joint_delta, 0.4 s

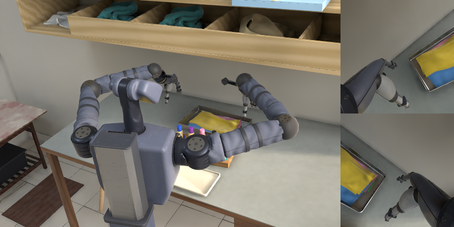R joints 111 68 -98 106 72 -78 57, 553 -362 170, -3 1 -100, 96 -29 -4, 96, tips 15 -12 123, 24 104 125, 6 106 125, -10 40 66, -21 39 59. L joints 102 24 -93 83 73 -65 46, 653 40 168, 4 -1 -100, -95 30 -4, 96, tips 15 12 123, 24 -106 124, 7 -107 126, -10 -41 66, -22 -39 60. Torso joints 573. Base. Camera -1021 -513 1128, 81 28 -52, 27 -96 -10

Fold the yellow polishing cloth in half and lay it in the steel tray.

R524621522593495449495500t500500500i500501500m500500500r500500500l500500499 L530623490641496456571500t500500500i500500500m500500500r500500500l500500500 B500500500
